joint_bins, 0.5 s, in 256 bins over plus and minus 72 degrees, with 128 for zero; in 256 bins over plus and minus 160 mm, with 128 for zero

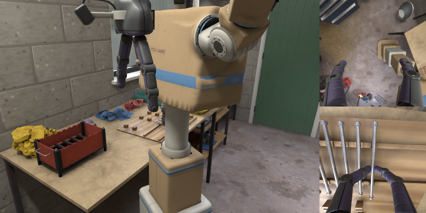R joints -28 53 -118 56 50 -13 68, -235 -510 37, 0 0 -100, 84 54 0, 3, tips 0 -10 146, 0 10 146. L joints 157 42 -135 110 -83 44 -129, 319 360 560, 0 0 -100, 0 -100 0, 126, tips 0 75 146, 0 -74 147. Torso joints 725. Base. Camera 462 731 672, -44 -83 -34, -89 46 1

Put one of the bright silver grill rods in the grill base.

161 164 119 181 115 126 68 1 128 128 128 128 128 128 128 128 128 128 128 128 128 255 128 128 128 128 128 128 128 128 128 128
